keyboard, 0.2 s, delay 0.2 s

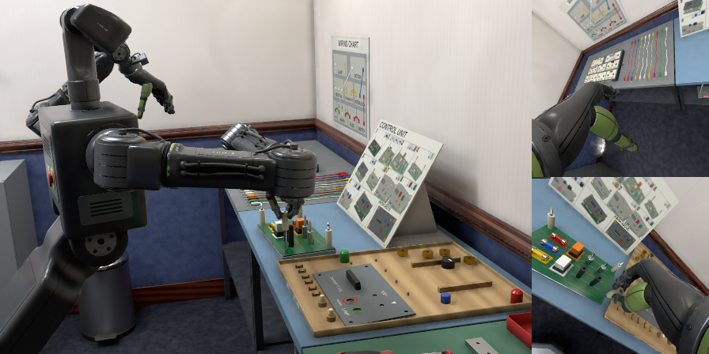R 24 458 1424, 2 100 -1, 97 -1 26, 7, tips 15 35 124, 24 56 125, 6 58 125, -10 42 56, -22 42 51. L -351 258 1868, 0 100 -1, -70 -1 -71, 96, tips 15 12 123, 21 -106 124, 4 -106 125, -13 -107 122, -28 -104 102. Base. Camera 579, -1 25 97, 100 5 0

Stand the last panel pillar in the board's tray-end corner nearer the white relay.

R> x7 thumb 0 -1 0 index 0 -1 -1 ring 0 1 -1
